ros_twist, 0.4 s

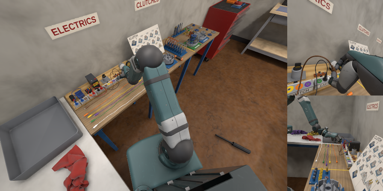R 727 116 981, 48 39 -78, 87 -33 37, 2, tips 18 35 106, 19 57 108, 7 45 62. Base. Camera 10 151 1629, 56 -18 -81, -30 -95 0

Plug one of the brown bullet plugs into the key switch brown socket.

twist: {linear: {x: -0.047, y: 0.242, z: -0.032}, angular: {x: 1.36, y: -0.05, z: -0.13}}
gripper: {position: 0.000}
thumb: {thumb_x: -0.001, thumb_y: 0.002, thumb_z: -0.002}
index: {index_x: 0.000, index_y: -0.003, index_z: -0.003}
middle: {middle_x: 0.000, middle_y: 0.000, middle_z: 0.000}
cmd_vel: {linear: {x: 0.000, y: 0.000}, angular: {z: 0.000}}
